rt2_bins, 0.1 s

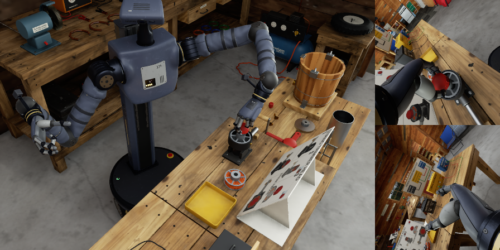R 365 -491 1166, 72 69 2, 67 -70 -25, 92, tips 15 -8 124, 24 98 126, 6 101 125, -10 40 67, -21 39 60. L 534 200 1018, 2 0 -100, -21 98 0, 44, tips 16 -16 124, 24 -76 125, 6 -75 125, -10 -43 56, -22 -42 51. Base. Camera 1269 -580 1971, -61 41 -67, 54 84 3

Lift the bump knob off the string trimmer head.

0 139 142 125 122 131 133 67 128 131 128 128 125 128 128 125 128 128 128 128 128 128 128 128 143 134 124 112 119 177 128 128 128 128 128 128 128 128 128 128 128 128 128 128 128 128 128 128
